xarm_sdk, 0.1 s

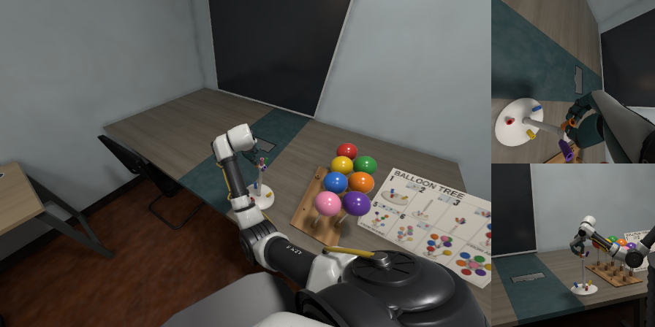R 531 -291 263, -19 -42 -89, 98 -17 -13, 6, tips 15 35 123, 24 57 124, 6 56 124, -10 43 56, -22 42 51. Base. Camera 74 -37 750, 66 -30 -69, -42 -91 0
arm.set_servo_cartesian([530.5, -291.4, 263.0, -171.7, 26.3, 83.9])
arm.set_gripper_position(54)
arm.move_thumb(15.0, 35.5, 122.8)
arm.move_index(24.1, 56.8, 124.3)
arm.move_middle(5.6, 56.3, 124.3)
arm.move_ring(-10.1, 43.3, 55.7)
arm.move_little(-21.8, 41.8, 51.0)
base.move(0.0, 0.0, 0.0)

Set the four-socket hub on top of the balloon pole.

arm.set_servo_cartesian([530.2, -293.0, 259.2, -171.7, 26.3, 83.9])
arm.set_gripper_position(0)
arm.move_thumb(18.1, 56.5, 114.8)
arm.move_index(21.5, 45.1, 119.3)
arm.move_middle(5.3, 45.5, 118.5)
arm.move_ring(-10.2, 43.6, 55.5)
arm.move_little(-21.5, 41.8, 51.1)
base.move(0.1, 0.0, 0.0)
